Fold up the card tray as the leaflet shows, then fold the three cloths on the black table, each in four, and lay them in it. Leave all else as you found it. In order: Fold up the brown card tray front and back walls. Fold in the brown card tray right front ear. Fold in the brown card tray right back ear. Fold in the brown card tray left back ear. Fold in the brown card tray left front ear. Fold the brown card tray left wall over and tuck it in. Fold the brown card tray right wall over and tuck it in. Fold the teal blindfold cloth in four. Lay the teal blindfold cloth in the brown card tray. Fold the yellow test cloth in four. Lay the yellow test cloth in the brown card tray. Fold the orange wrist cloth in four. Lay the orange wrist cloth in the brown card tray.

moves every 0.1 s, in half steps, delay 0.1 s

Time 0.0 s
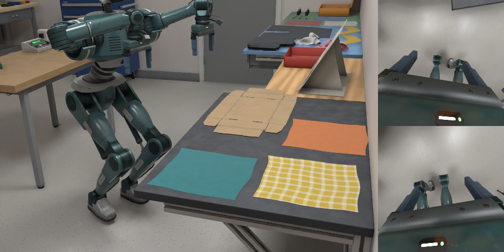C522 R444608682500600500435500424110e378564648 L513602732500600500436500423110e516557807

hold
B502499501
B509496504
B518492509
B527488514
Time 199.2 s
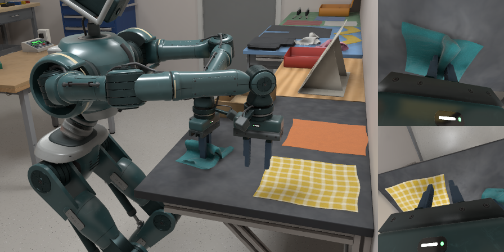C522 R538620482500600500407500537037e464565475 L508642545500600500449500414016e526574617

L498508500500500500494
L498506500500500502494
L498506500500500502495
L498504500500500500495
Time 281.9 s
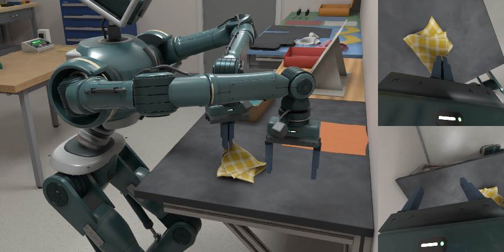C522 R556618466500600500407500536090e482561451 L523622518500600500405500468003e540554589

L504486518500466502500
L504488520500464502500
L504488520500464500500
L504488520502466500500
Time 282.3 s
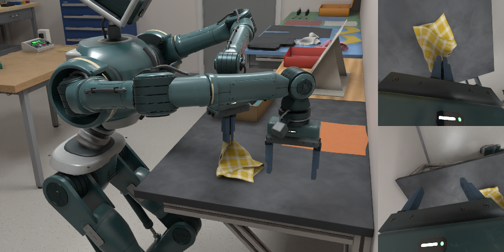C522 R556618466500600500407500536090e482561451 L524619522500600500417500445003e540551594

L506488520502466500500
L506490520500466500500
L506492522500466500500e496482522
L508492522500464500500
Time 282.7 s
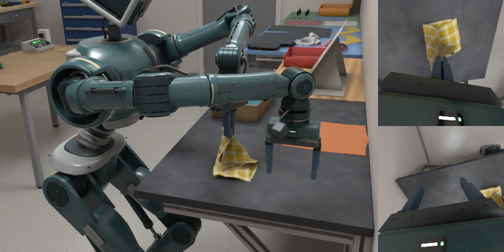C522 R556618466500600500407500536090e482561451 L525616526500600500433500426003e540548598

L508492522500464500500
L508494522500466500500
L508496522500466500500
L508496522500466500500
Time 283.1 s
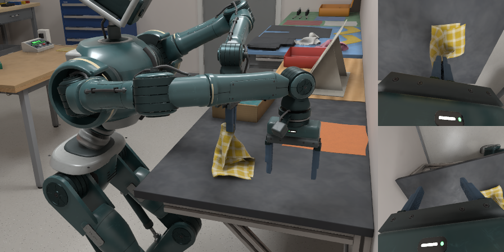C522 R556618466500600500407500536090e482561451 L527615531500600500454500411003e540545603

L508498522502466500500
L510498524502464500500
L508500524500466500500e496486522
L508500524500466500500
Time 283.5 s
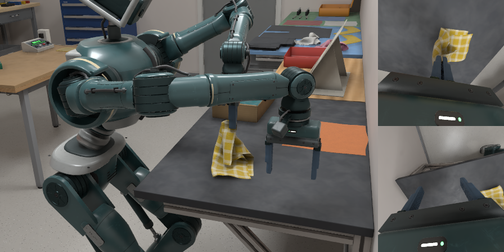C522 R556618466500600500407500536090e482561451 L529615536500600500479500402003e540544608

L510502522500464500500
L510504522500466500500
L512504522500466500500
L512504522500466500500
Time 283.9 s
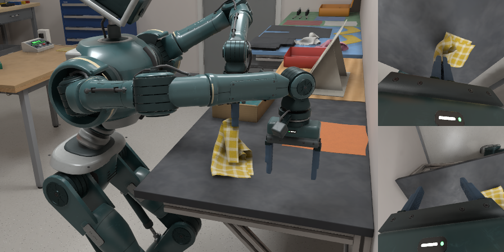C522 R556618466500600500407500536090e482561451 L531615540500600500504500400003e539542612

L510506522500464500500
L510508520500464500500
L512508520502466500500e494492516
L512510520502466500500
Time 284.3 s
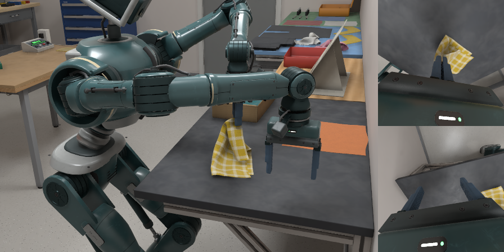C522 R556618466500600500407500536090e482561451 L533617545500600500530500405003e539542617

L510510520500466500500
L510512520500466500500
L510512520500466500500
L510514518500466500500
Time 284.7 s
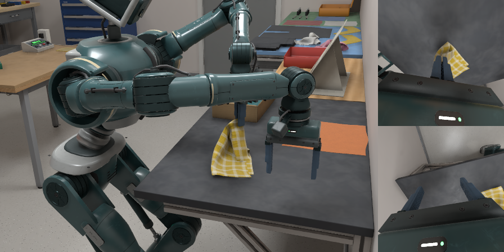C522 R556618466500600500407500536090e482561451 L536619549500600500552500415003e538541620

L510514516500464500500
L510514516500464500500
L510516516500464500500e496494508
L508516514500468500500
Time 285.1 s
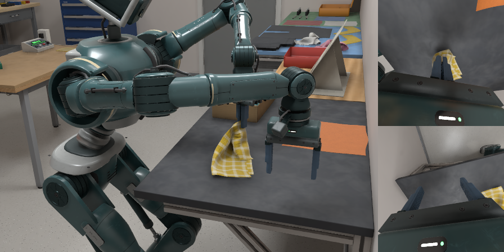C522 R556618466500600500407500536090e482561451 L538622553500600500573500431003e538541623

L506510508500480500500
hold
hold
hold
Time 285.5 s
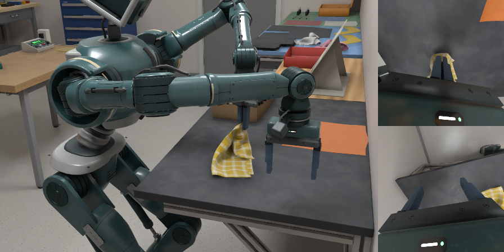C522 R556618466500600500407500536090e482561451 L539624554500600500581500441003e537541624

hold
hold
R490502506500516500500
R480504512500530500496
